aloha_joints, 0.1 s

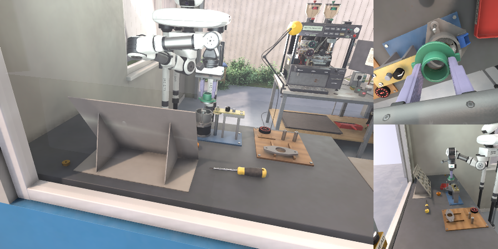R joints 33 108 -73 114 -67 97 -87, 610 193 211, 1 0 -100, -14 -99 0, 39. Torso joints 625. Base. Camera 1575 303 517, -89 -18 -43, -22 97 4
[0.579, 1.879, -1.280, 1.984, -1.176, 1.697, -1.526, 0.36, 0.625, 0.000, 0.000, 0.000]

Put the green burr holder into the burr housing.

[0.617, 1.822, -1.296, 2.073, -1.216, 1.682, -1.627, 0.20, 0.625, 0.000, 0.000, 0.000]
